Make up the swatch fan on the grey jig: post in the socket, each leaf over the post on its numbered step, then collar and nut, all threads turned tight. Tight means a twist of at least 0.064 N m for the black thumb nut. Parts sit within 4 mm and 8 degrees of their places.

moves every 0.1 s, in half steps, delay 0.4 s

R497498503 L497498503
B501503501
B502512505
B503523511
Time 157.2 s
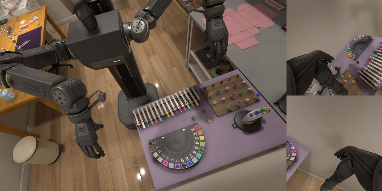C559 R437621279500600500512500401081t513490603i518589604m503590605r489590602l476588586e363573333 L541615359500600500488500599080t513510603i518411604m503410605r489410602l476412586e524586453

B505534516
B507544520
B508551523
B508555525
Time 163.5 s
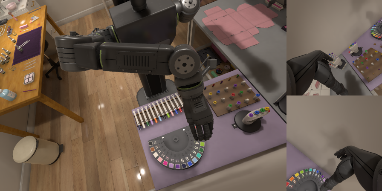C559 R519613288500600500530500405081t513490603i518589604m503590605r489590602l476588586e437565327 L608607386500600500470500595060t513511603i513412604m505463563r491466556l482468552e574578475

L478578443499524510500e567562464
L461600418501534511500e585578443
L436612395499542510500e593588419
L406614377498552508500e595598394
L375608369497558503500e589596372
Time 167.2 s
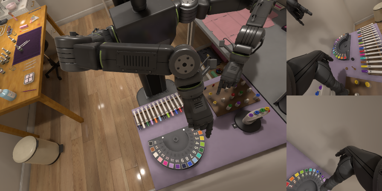C559 R519613288500600500530500405061t513489603i513589604m505537563r492534557l482532551e437565328 L557649338500600500553500585060t513511603i513412604m505464563r491466555l482468550e605612422

R534518575565508449500e467534477
R540502587580514438500e459542473
R543480591597520430500e452552471
R538450586611528423500e443558471
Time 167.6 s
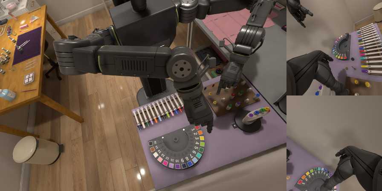C559 R522616293511598515530511405061t513489603i513589604m505537563r492534556l482532550e436566326 L557649338500600500553500585060t513511603i513412604m505464563r491466555l482468550e605612422

R528420569624538420500e437566471
R513392538636548419500e430572476
R492376498648556422500e424578481
R465376452658564425500e419582487
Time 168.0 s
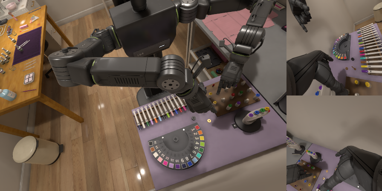C559 R531615310547569555532544416061t513489603i513589604m505537563r492534555l482532550e429572322 L557649338500600500553500585060t513511603i513412604m505464563r491466555l482468550e605612422

R438394405666568431500e415586495
R410428369675570440500e415586503
R387478347678570449500e412586512
R368532346680570458500e412578523
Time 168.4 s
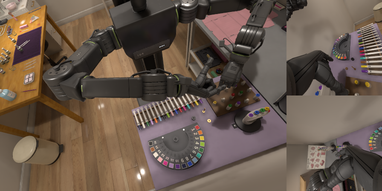C559 R534591314581475552546582467061t513489603i513589604m505537563r492534555l482532550e414587318 L557649338500600500553500585060t513511603i513412604m505464563r491466555l482468550e605612422

R356584362678568465500e413572531
R348628393676566473500e418564539
R343660429675564479500e415558548
R336676470669562484500e417548557
